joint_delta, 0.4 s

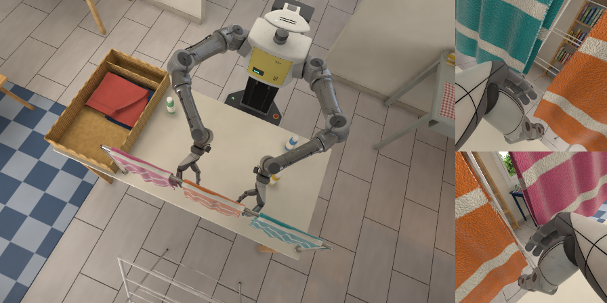R joints 101 45 -98 75 -134 46 -28, 876 -103 990, 65 54 -54, 64 -77 0, 42, tips 14 22 134, 25 80 135, 6 80 136, -11 81 132. L joints 100 50 -99 77 -136 43 -29, 873 153 979, 64 -54 -54, -64 -77 0, 43, tips 14 -21 134, 25 -80 135, 6 -80 136, -11 -81 132. Torso joints 590. Base. Camera 1121 46 2218, -35 -5 -93, -39 92 10

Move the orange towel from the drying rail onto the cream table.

R494483503454513480475501t500500500i500500500m500500500r500500500 L495481501453518479474501t500500500i500500500m500500500r500500500 B500500500
